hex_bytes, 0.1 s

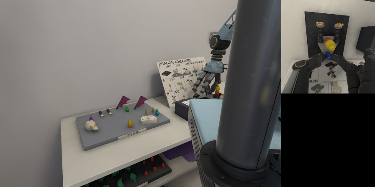R 425 312 912, -10 99 -5, -88 -11 -47, 12, tips 0 -19 175, 30 111 167, 0 16 178, -30 111 168. Camera 409, -1 34 94, 100 4 0

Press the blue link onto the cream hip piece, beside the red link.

8027F5836800800800FF8800800800800800800800800800800800800
